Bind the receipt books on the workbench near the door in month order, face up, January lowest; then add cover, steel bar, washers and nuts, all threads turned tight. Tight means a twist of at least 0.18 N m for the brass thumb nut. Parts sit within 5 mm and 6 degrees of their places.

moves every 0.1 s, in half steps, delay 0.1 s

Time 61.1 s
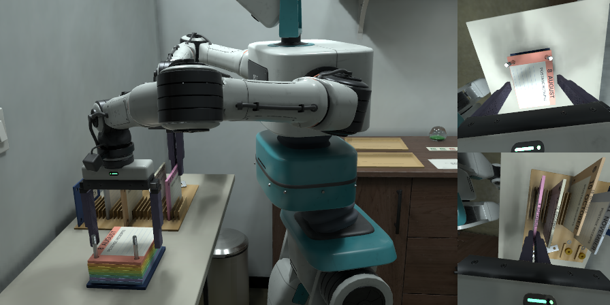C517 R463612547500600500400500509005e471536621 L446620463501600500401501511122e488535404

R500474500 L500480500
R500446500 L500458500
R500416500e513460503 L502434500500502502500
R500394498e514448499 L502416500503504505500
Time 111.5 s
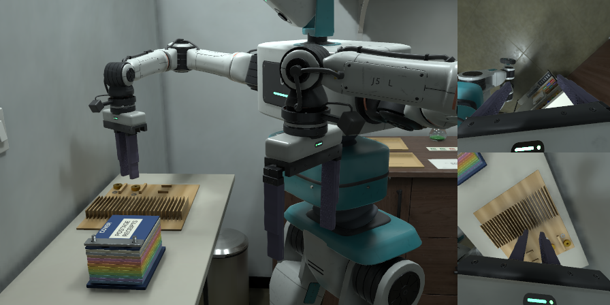C517 R431611543501600500426501568029e464541613 L528595414500600500430500429122e596536383

R488548557500500502500
R494544527
R497524510502500500500
hold
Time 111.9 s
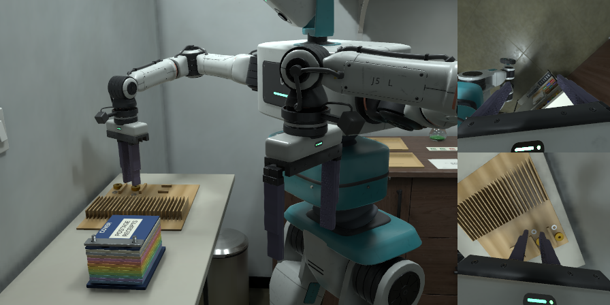C517 R428622559500600499425501566029e471546621 L528595414500600500430500429122e596536383

hold
hold
hold
R502500498
hold
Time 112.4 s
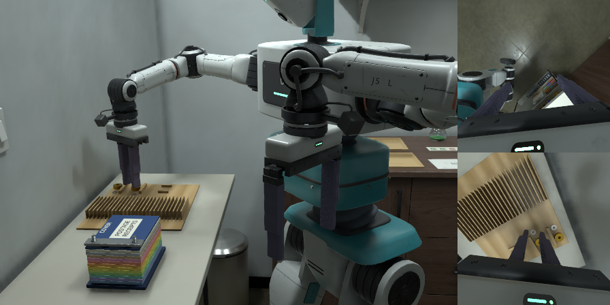C517 R428624560500600500425500566029e470546621 L528595414500600500430500429122e596536383

hold
R500518498
R500534498
R498534500
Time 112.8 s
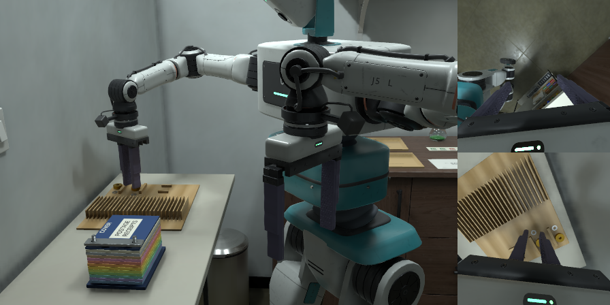C517 R428625559500600500425500566029e470546620 L528595414500600500430500429122e596536383

R500526500
R500516498
hold
R500502500
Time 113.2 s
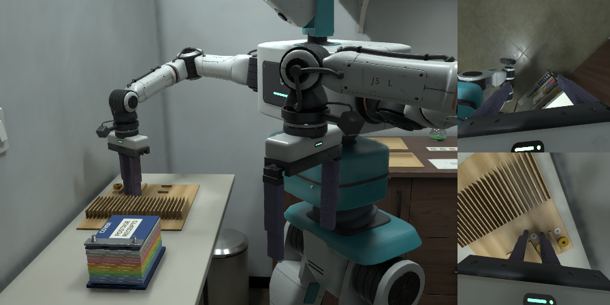C517 R428631559500600500425500566029e469547620 L528595414500600500430500429122e596536383

R500502500500498500480
hold
R500502500500500500500
hold
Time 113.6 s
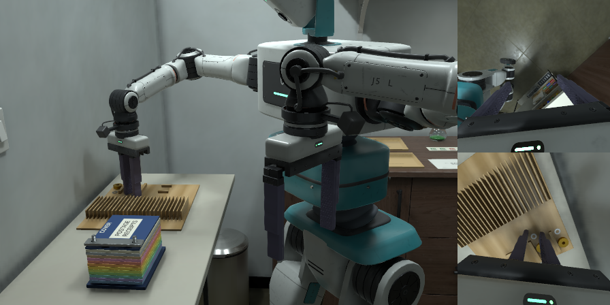C517 R428631559500600500424500565029e469547620 L528595414500600500430500429122e596536383

hold
hold
R500500502
R500490502
R500478500
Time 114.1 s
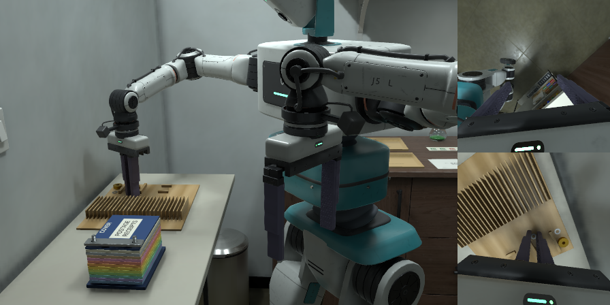C517 R428631559500600500424500565014e469547620 L528595414500600500430500429122e596536383

R500472498
R500472500
R500484500
hold
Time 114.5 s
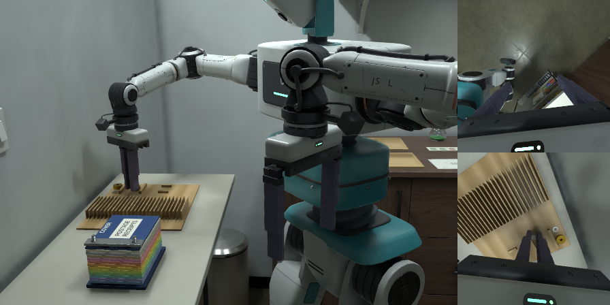C517 R428626559500600500424500565014e470546620 L528595414500600500430500429122e596536383

R500500500
hold
R500496498
R500480484
R501462462e481482479
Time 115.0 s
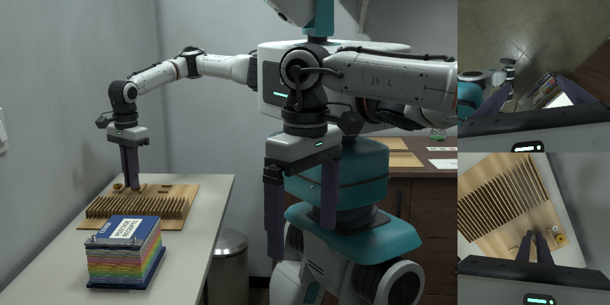C517 R428625559500600500424500565014e470546620 L528595414500600500430500429122e596536383

R503450434e465472463
R504444410e451470443
R506442396e447462428
R505440392
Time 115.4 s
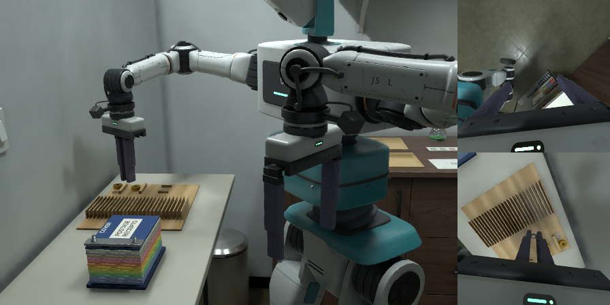C517 R429614545500600500424500565014e463541612 L528594414500600500430500429122e596536383

R505440392
R507444388
R508452386
R506462384e474470394
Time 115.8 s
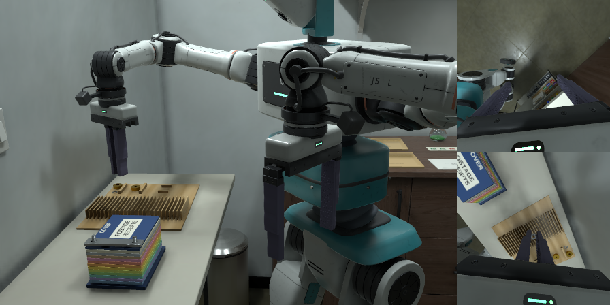C517 R430601521500600501424500565014e452533592 L528595414500600500430500429122e596536383

R506474380e483474391
R505484377e489484386
R505496377e498494385
R505506377e506502382
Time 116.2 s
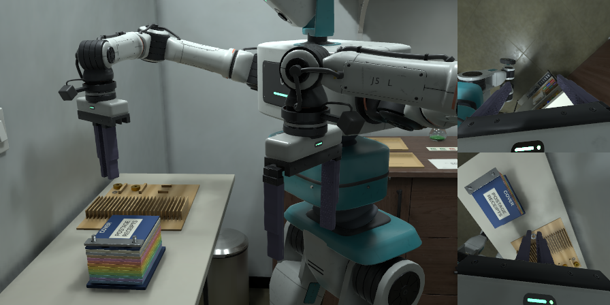C517 R432595494500600501424500565014e448527567 L528595414500600500430500429122e596536383

R507514376e515512379
R505520377e525520378
R504524381e537524380
R503526391
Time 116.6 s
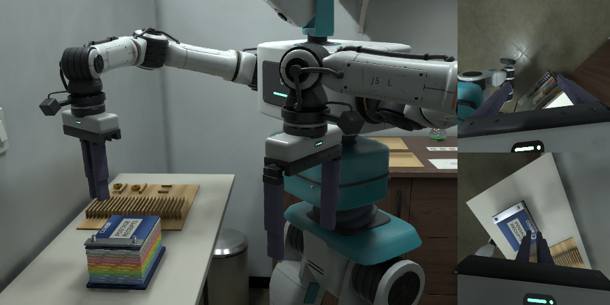C517 R433597466501600501424500565014e451530538 L528595414500600500430500429122e596536383

R500534423
R500542458
R496530483
hold
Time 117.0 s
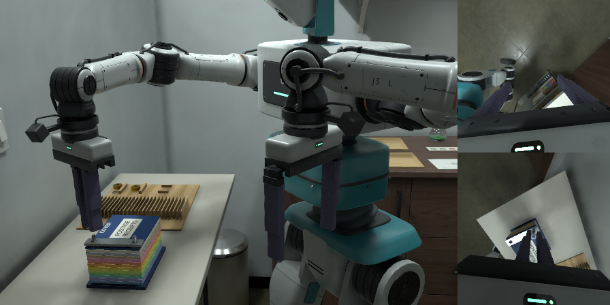C517 R434604449500600501424500565014e460536519 L528595414500600500430500429122e596536383

hold
hold
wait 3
R500502502
R500504502
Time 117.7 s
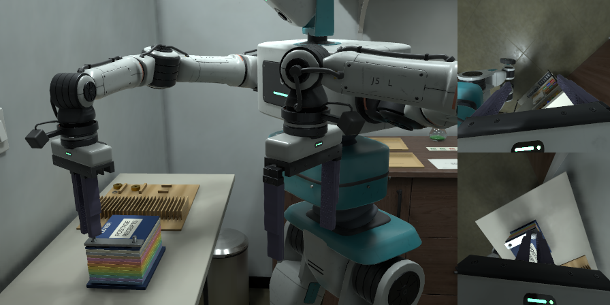C517 R434606448500600500424500565014e460537519 L528595414500600500430500429122e596536383

R500504500
R502506500
R502508500
R500510500
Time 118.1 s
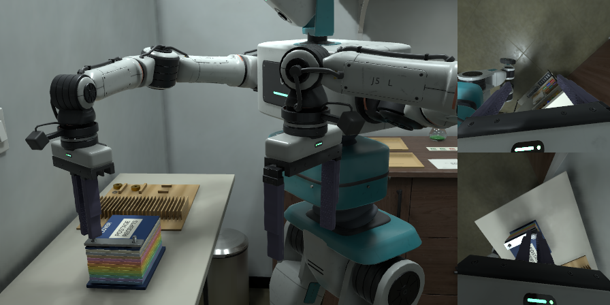C517 R434607448500600500424500565014e460538519 L528595414500600500430500429122e596536383

R500510500
R500512500
R500510500
R500510500
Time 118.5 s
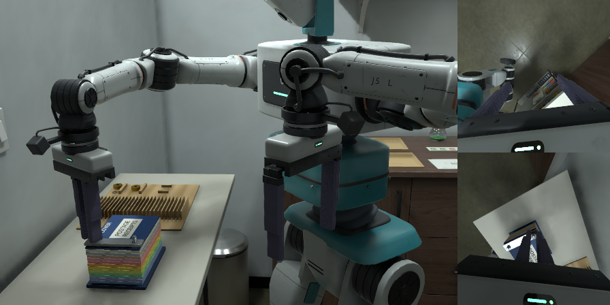C517 R434609448500600500424500565014e460539519 L528595414500600500430500429122e596536383

R500508500
R500506500
hold
hold
R500500500
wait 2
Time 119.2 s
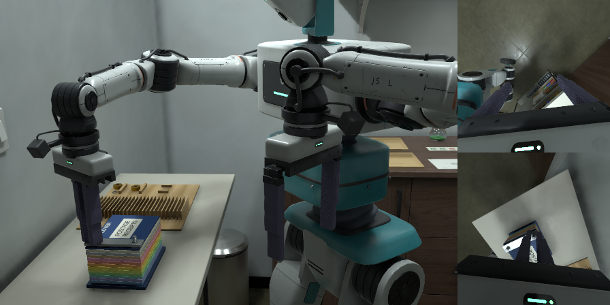C517 R434610448500600500424500565014e459539519 L528595414500600500430500429122e596536383

hold
R500500500500500500513
hold
hold
hold
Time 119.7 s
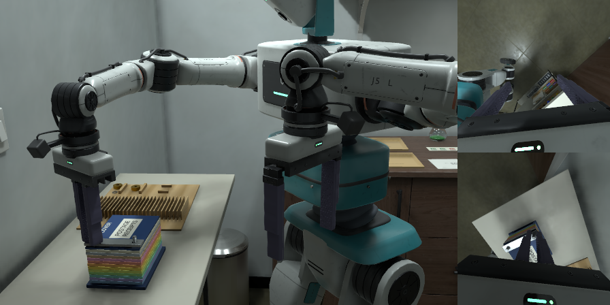C517 R434610448500600500424500565014e459539519 L528595414500600500430500429122e596536383

hold
hold
R500492502
R499474504
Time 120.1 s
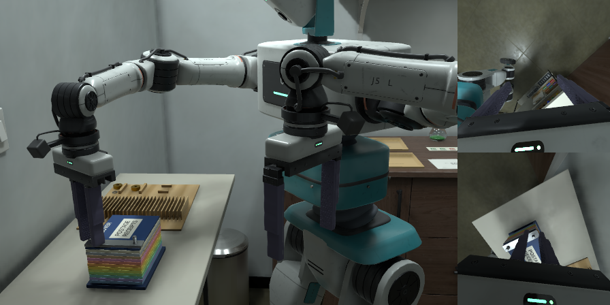C517 R434610448500600500424500565027e459539519 L528595414500600500430500429122e596536383

R495460522500502500500
R490460559500504502500
R481468592498506502500
R479474610498508500500e457468619
